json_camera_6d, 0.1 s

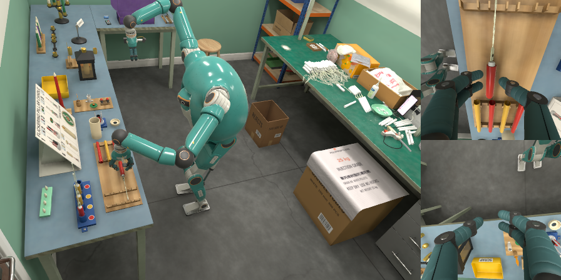R -478 -520 1903, -10 63 77, 25 77 -59, 26, tips 0 -22 145, 12 21 146, -12 21 146. L -443 138 1534, -17 65 74, -92 15 -35, 27, tips 0 23 145, 12 -21 146, -12 -22 147. Base. Camera 1260, 14 -72 -67
{"right": {"position": [-0.478, -0.520, 1.903], "rotation": [0.963, -0.132, 0.234, 0.248, 0.768, -0.590], "gripper": 0.026, "thumb": [0.000, -0.022, 0.145], "index": [0.012, 0.021, 0.146], "middle": [-0.012, 0.021, 0.146]}, "left": {"position": [-0.443, 0.138, 1.534], "rotation": [0.339, 0.747, -0.572, -0.925, 0.151, -0.350], "gripper": 0.027, "thumb": [0.000, 0.023, 0.145], "index": [0.012, -0.021, 0.146], "middle": [-0.012, -0.022, 0.147]}, "base": [0.000, 0.000, 0.000]}

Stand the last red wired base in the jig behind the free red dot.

{"right": {"position": [-0.478, -0.521, 1.904], "rotation": [0.963, -0.132, 0.234, 0.248, 0.768, -0.590], "gripper": 0.026, "thumb": [0.000, -0.022, 0.145], "index": [0.012, 0.021, 0.146], "middle": [-0.012, 0.021, 0.146]}, "left": {"position": [-0.447, 0.151, 1.547], "rotation": [0.339, 0.744, -0.576, -0.923, 0.146, -0.355], "gripper": 0.027, "thumb": [0.000, 0.022, 0.145], "index": [0.012, -0.021, 0.146], "middle": [-0.012, -0.021, 0.147]}, "base": [0.000, 0.000, 0.000]}
